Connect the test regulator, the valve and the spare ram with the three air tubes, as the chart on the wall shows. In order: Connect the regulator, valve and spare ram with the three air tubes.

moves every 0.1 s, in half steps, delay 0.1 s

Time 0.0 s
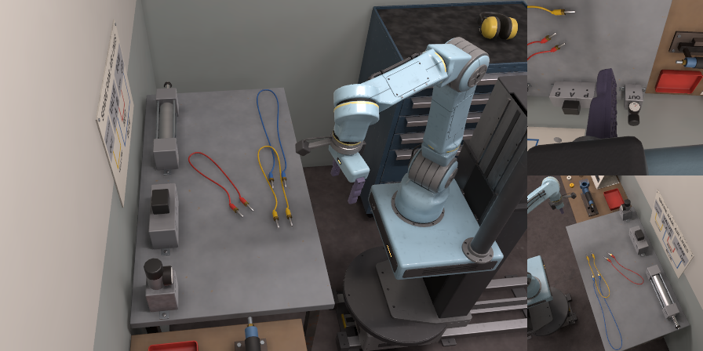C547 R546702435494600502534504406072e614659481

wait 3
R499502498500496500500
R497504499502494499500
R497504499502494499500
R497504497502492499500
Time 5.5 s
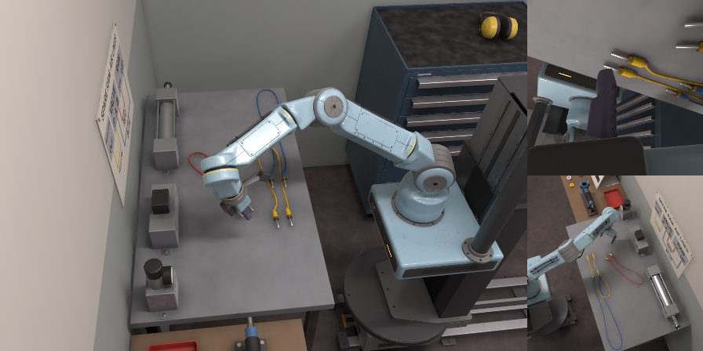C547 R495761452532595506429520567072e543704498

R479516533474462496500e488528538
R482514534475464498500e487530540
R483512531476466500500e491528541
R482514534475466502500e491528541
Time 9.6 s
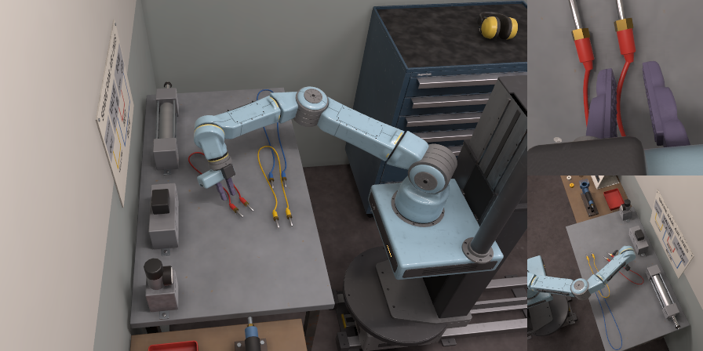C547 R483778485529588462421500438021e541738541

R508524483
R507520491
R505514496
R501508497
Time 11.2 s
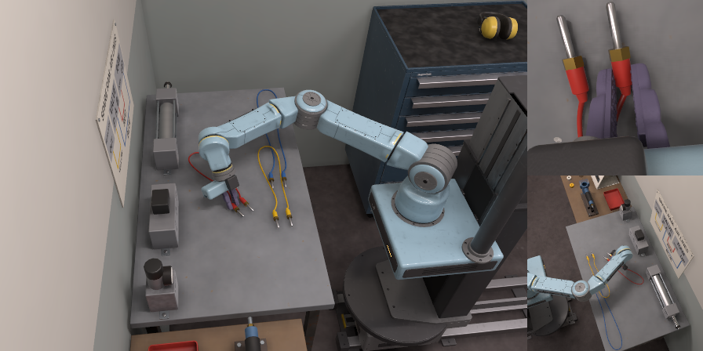C547 R485785481529588462421500438012e541742542

R498456501502508499500
R495452504501520502500
R494460507501532502500
R492466512501536502500
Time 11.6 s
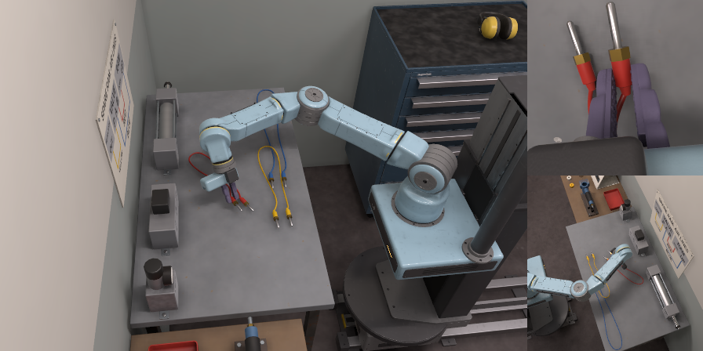C547 R485777482525588460415500447012e542739543

R490470517501536502500
R488474523501536502500e519496529
R488480527502536504500e520500531
R488486532502536504500e520500531
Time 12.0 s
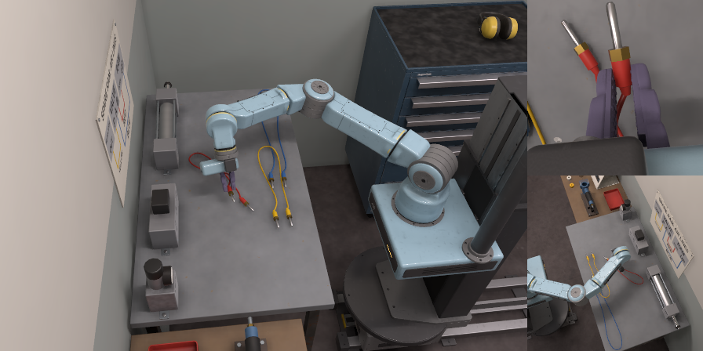C547 R482770486511589456404499473012e546737549

R486490534501536502500e519500529
R485496535501536502500e518502527
R483498536503536503500e520504526
R484498538503536503500
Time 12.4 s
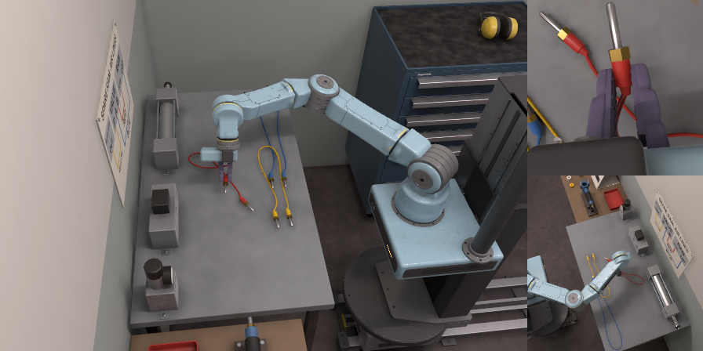C547 R479769493497590456400497500012e550737556

R485498537501536502500
R485498537501536502500
R485496537503536503500
R485496537503536503500
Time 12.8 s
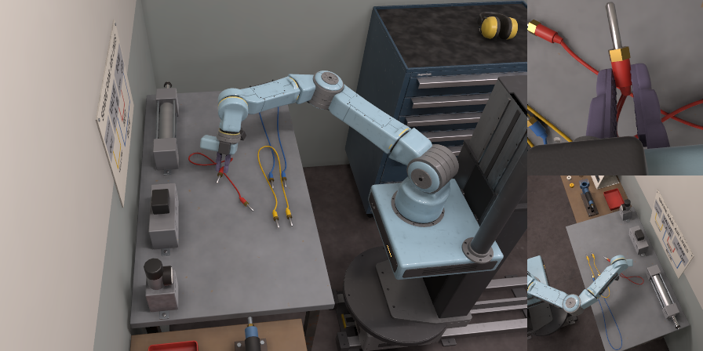C547 R476768501484590459404495527012e554737561

R486498539502536504500e517500519
R485498537501536502500e513500514
R485498537503536501500e511496510
R486498539503536503500e511494510
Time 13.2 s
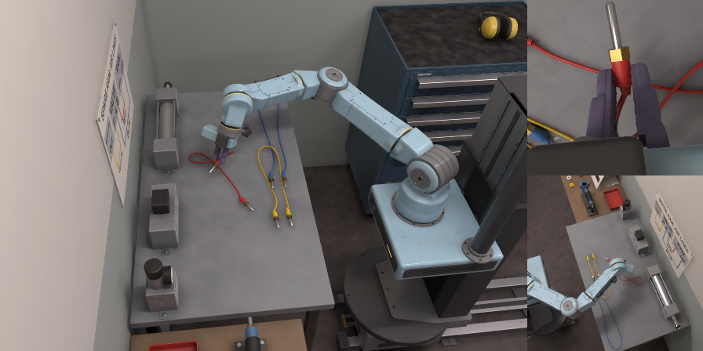C547 R472767509472590467415493553012e558736564

R486498539502536504500e511494510
R485496537501536502500e509492507
R486498539503536501500e509492505
R486498539503536503500
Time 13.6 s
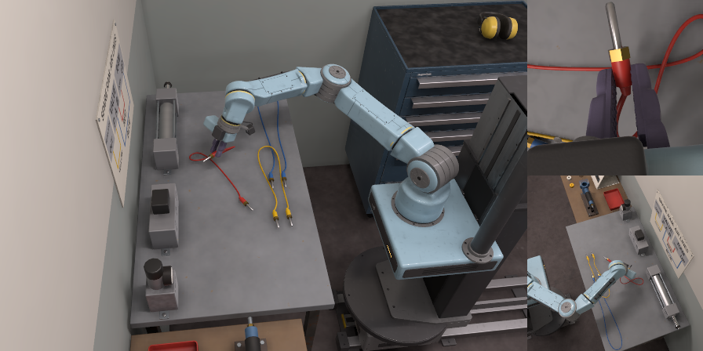C547 R469767519462590479436491576012e561735567

R485498537502536504500
R485498537502536504500
R484502538503536501500
R481504537503536501500
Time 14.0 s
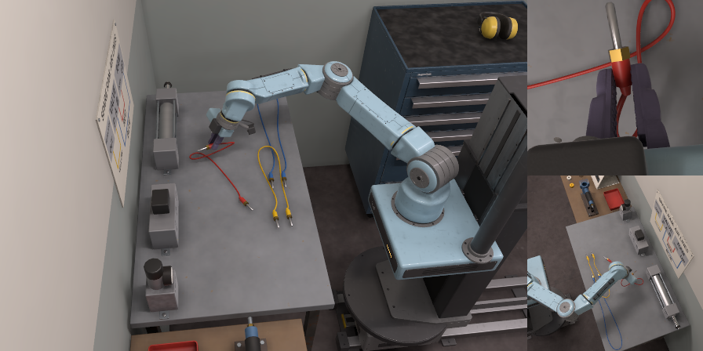C547 R466767526456589490456489589012e562733567

R477506532503538503500e489500490
R474512526502538504500
R471516519501534502500
R472518512503522501500
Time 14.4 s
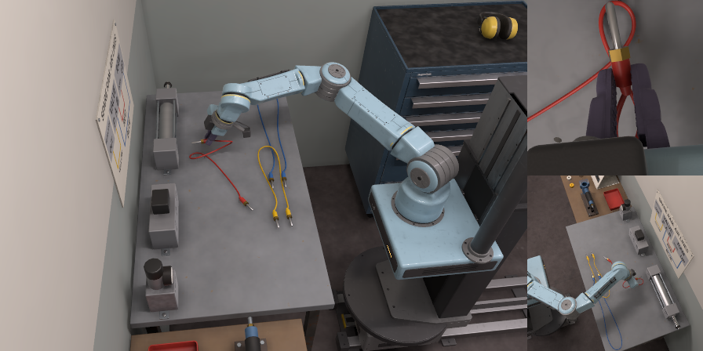C547 R461769533453588503483487598012e560732565

R475516502
R486510502
R494504501500500500500
hold
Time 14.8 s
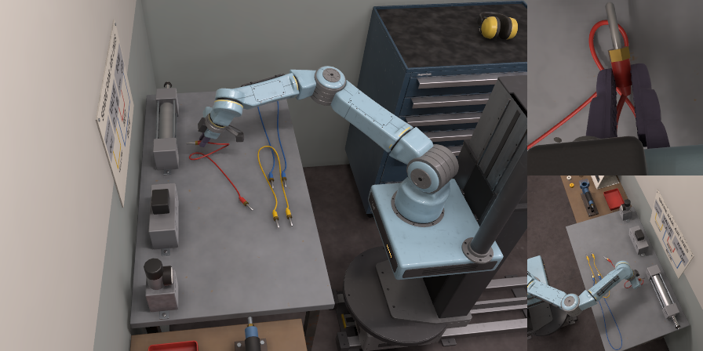C547 R456771534454588507489486598012e556734561

R500500500
hold
hold
R497504493
R491510484
